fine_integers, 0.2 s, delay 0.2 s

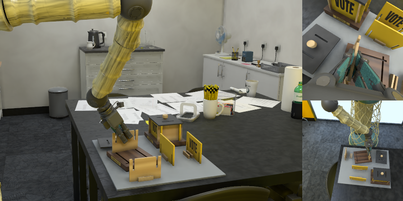R 686 -147 96, 56 -3 -83, -6 -100 -1, 5. Camera -102 -1468 635, 56 80 -24, 82 -57 1
68560,-14664,9614,29912,-899,9260,499

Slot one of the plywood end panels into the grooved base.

68213,-14661,8548,29724,-886,9804,0
